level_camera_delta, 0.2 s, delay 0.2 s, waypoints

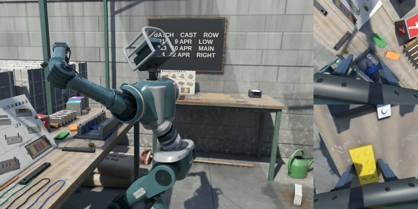R -224 463 1750, 0 100 1, -99 0 17, 61. L -474 197 1223, 1 100 0, -42 0 91, 64. Base. Camera 475, 0 21 98, 100 -2 0

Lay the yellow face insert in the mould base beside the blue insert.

R500500500500500500462 L500500500500498500500 B500500500
